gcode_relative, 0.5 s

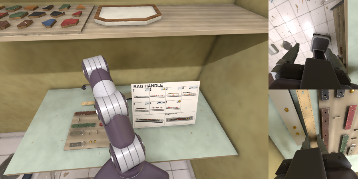R 432 -464 77, 0 1 -100, -55 84 1, 27. L 381 218 182, 0 0 -100, 0 -100 0, 94. Base. Head -64 47. Camera -22 -73 784, 30 -61 -73, -90 -44 0

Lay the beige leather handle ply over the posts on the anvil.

T1 G91 G1 X-51.8 Y-89.1 Z-10.4 A0.3 B-0.1 C2.1 S24.9
T2 G91 G1 X-0.2 Y-0.3 Z0.1
